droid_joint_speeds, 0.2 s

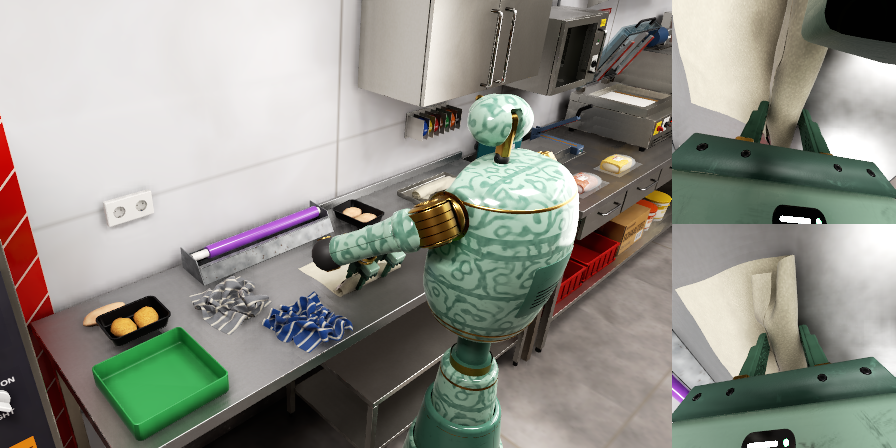R joints 46 16 -81 91 56 -95 13, 430 -35 32, 35 1 -94, -94 0 -35, 42. L joints 58 25 -96 95 61 -84 17, 432 85 31, 34 0 -94, -94 0 -34, 42. Torso joints 548. Base. Camera -668 1193 1105, 64 -59 -48, -67 -74 3

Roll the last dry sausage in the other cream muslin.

[0.09, -0.07, 0.11, -0.19, 0.59, -0.18, -0.20, 0.64, 0.09, -0.05, 0.07, -0.16, 0.60, -0.09, -0.23, 0.64, 0.000, 0.000, 0.000, 0.00]
